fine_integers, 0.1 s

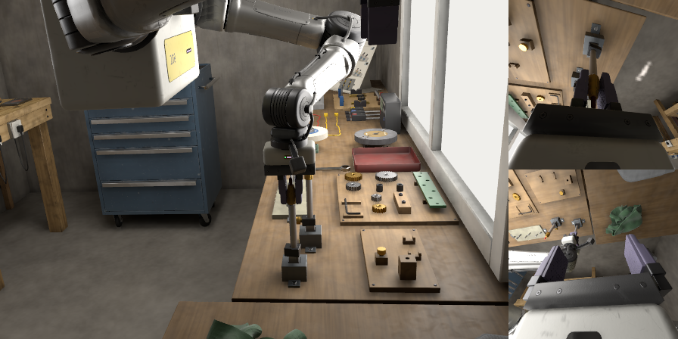R 424 -146 488, 0 0 -100, 0 -100 0, 94. L 280 -15 180, 0 0 -100, -100 1 0, 18. Camera 327 -931 555, -12 94 -33, 99 10 -7
42435,-14617,48801,-31414,16,-13,9400,27978,-1468,17959,22111,-22275,-6,1782

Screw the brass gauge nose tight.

42442,-14601,48831,-31412,20,-11,9400,27979,-1484,17963,21219,-23126,-8,3282
